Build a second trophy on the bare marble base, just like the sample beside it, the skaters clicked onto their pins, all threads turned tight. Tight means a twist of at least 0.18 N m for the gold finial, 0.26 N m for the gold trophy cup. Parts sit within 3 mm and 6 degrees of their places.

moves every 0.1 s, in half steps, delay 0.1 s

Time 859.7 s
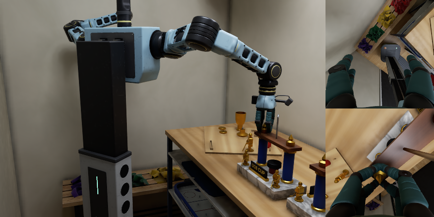C514 R595592528500600500433500425000t520498629i519504630m481503629r481497630e530504503 L448533694500600500585500447112t519566631i519434631m481434631r481566631e375499688

R498498498500644500500e502498502
R498498498500644500500
R498498498500646500500e502496502
R498498500500646500500
R498498500500642500500e502496502
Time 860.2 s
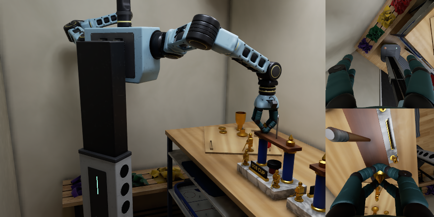C514 R595592528500600500402500519000t520498629i519504629m481503629r481497630e531502503 L448533694500600500585500447112t519566631i519434631m481434631r481566631e375499688

R498498500500620500500
R498498500500594500500i500482490r500518489
R498498500500558500500t499505497i500489494m500490494r500511493
Rt499494500i500503499m500503499r500497499
Rt499487502i500512502m500512502r500486502
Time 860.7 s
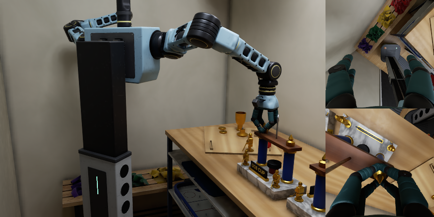C514 R595592528500600500432500573000t519496629i519503629m481504629r481498629e531501504 L448533694500600500585500447112t519566631i519434631m481434631r481566631e375499688

Rt499486501i500515502m500514502r500483502
R498498498t499487502i500516503m500514503r500483503
Rt500495500i500512502m500507501r500491501
Rt500499500i500503500m500502500r500498500
R498500498500496500500t500495500i500505500m500506500r500495500
